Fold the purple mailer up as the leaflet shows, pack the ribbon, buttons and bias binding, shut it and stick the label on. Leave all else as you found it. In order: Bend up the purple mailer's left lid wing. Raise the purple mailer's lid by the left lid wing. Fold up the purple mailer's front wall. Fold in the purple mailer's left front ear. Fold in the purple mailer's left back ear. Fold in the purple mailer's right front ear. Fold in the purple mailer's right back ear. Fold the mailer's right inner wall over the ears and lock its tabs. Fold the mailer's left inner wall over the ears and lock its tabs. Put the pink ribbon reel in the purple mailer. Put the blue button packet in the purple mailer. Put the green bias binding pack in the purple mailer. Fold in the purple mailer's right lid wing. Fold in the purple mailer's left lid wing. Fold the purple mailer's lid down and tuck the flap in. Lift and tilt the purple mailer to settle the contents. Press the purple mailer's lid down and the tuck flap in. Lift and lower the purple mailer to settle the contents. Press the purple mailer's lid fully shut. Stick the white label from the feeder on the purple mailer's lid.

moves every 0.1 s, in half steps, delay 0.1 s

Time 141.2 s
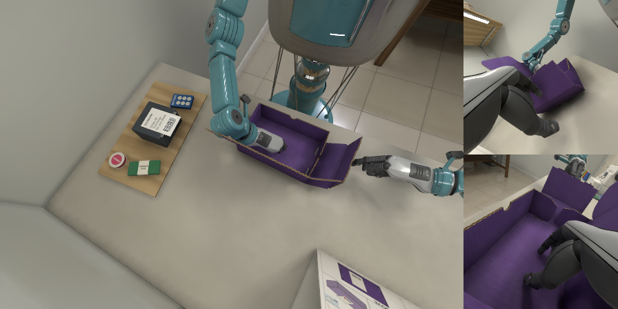C567 R517663324515595528587501450029t516515624i516574625m506544573e484609390 L576649297446580526575560472036t515488624i515419626m506456574e652603331

L478488500500528524500t501494499i501506499
L469490509502518520500t500501500i500498500
L460490518507508515500t500501500i500498500e476510498
L456492524507502511500m500499500e490510503
L453494526505500509500i500497500e493512507
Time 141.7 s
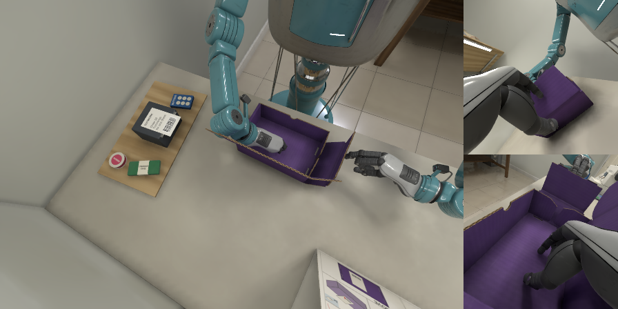C567 R517663324515595528587501450029t516515624i516574625m506544573e484609390 L567645301438569537559572465032t515486624i515421625m506457574e642607328

L453498526503498506500
L453500526
L451500526500500498500i499499500
L452500524
L454500524498500496500
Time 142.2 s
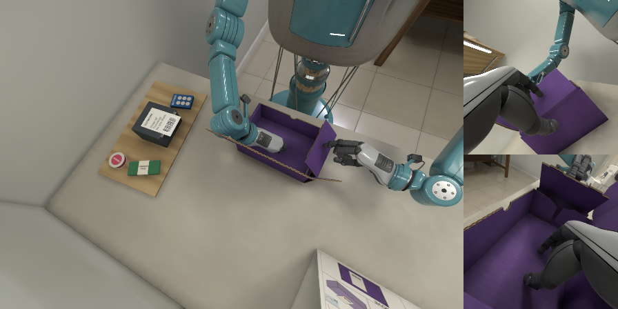C567 R517663324515595528587501450029t516515624i516574625m506544573e484609390 L554644308436568537558574466034t515486624i515419625m506456574e640610330

L458500524497500492500
L468500517492500483500e505486490
L479500508488500479500
L490500501491500487500i501501500
hold
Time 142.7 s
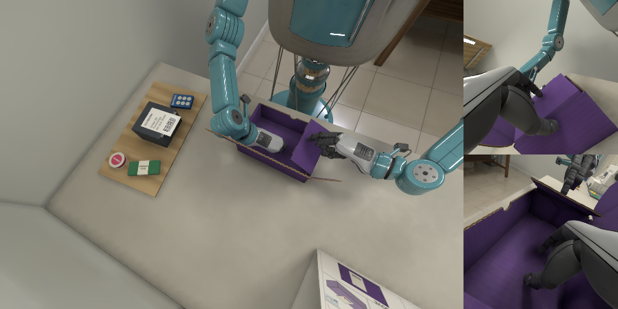C567 R517663324515595528587501450029t516515624i516574625m506544573e484609390 L547644312445577532567563461036t515488624i515419625m506456574e640608329

hold
L498504500497500492500i500503500
L498508500492500483500i500505500
L498510500490500481500
L496510500488500481500i500505500
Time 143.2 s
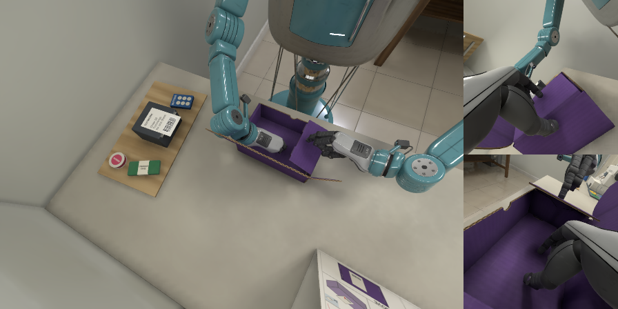C567 R517663324515595528587501450029t516515624i516574625m506544573e484609390 L547645313453584528572555458034t515487624i515421625m506456574e641605327

L496512500486500477500i500505500
L496514500485500470500i500505500
L496518500483500468500i500505500
L496518500481500468500i500505500
R497524508500500502500 L496516500481500468500t500501500i500505500e484470476
